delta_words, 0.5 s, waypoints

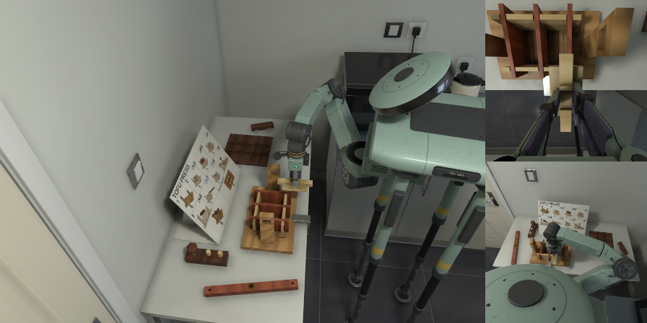R 136 1047 982, 0 100 1, 17 -1 99, 19. Base. Camera 1227, -5 69 72, 100 7 0

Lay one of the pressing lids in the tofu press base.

R left 87 down 19 near 69 tipaway 0 close 10 B500500500
